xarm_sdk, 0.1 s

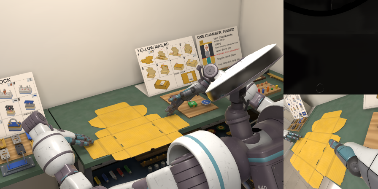R 731 -205 957, -62 62 -47, 77 41 -49, 34, tips 73 128 92, 37 175 123, 5 189 126. L 794 398 871, -10 -2 -100, -27 96 1, 36, tips 73 -128 92, 38 -178 119, 6 -190 125. Base. Camera -561 690 1849, 80 -40 -45, -47 -88 -5
right.set_servo_cartesian([730.7, -205.3, 956.9, -134.1, -47.3, 80.6])
right.set_gripper_position(241)
right.move_thumb(72.8, 127.9, 92.0)
right.move_index(36.9, 174.8, 123.0)
right.move_middle(5.2, 189.4, 126.3)
left.set_servo_cartesian([793.9, 397.9, 870.7, 179.7, -5.7, -164.6])
left.set_gripper_position(254)
left.move_thumb(72.7, -127.7, 91.6)
left.move_index(37.7, -177.5, 119.1)
left.move_middle(6.1, -189.9, 125.1)
base.move(0.0, 0.0, 0.0)

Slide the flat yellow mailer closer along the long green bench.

right.set_servo_cartesian([708.4, -205.0, 956.1, -132.5, -47.2, 79.7])
right.set_gripper_position(237)
right.move_thumb(72.2, 128.2, 91.9)
right.move_index(37.4, 178.7, 118.0)
right.move_middle(3.2, 187.7, 128.0)
left.set_servo_cartesian([771.9, 398.5, 869.6, 179.8, -6.3, -164.7])
left.set_gripper_position(248)
left.move_middle(6.8, -188.8, 126.4)
